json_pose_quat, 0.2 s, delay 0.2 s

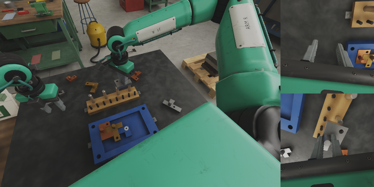R 512 -171 145, 1 0 -100, 91 41 1, 18. L 507 135 148, 0 0 -100, -33 -94 0, 45. Base. Camera 121 -38 572, 52 -31 -79, -50 -86 0
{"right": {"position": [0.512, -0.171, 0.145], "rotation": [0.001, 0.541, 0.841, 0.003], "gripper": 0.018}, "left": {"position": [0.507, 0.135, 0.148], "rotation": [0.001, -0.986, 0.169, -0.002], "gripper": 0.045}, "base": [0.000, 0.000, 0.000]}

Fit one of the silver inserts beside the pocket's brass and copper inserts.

{"right": {"position": [0.432, -0.111, 0.152], "rotation": [-0.002, 0.553, 0.833, 0.006], "gripper": 0.000}, "left": {"position": [0.507, 0.136, 0.148]}}
